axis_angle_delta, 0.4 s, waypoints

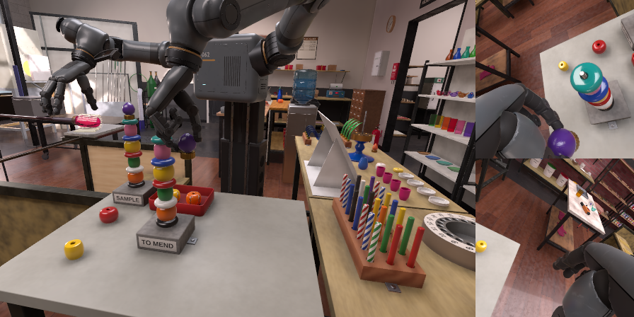R 552 -249 308, 0 0 -100, 100 0 0, 96, tips 17 -13 122, 29 106 123, 6 107 125, -18 107 121. L 617 191 281, -19 34 -92, -60 70 39, 18, tips 16 -22 123, 25 -68 125, 6 -45 64, -13 -42 57. Camera 1005 491 401, -86 -40 -31, -43 90 3

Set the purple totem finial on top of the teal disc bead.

right position: 0.0 0.0 0.0
left position: 0.4 -6.2 5.0; rotation: -0.07 -0.01 -1.00 5.9; gripper: 0.3; thumb: 0.5 -2.0 -0.5; index: -0.2 2.0 -0.7; middle: 0.0 0.0 0.0; ring: 0.0 0.1 0.1
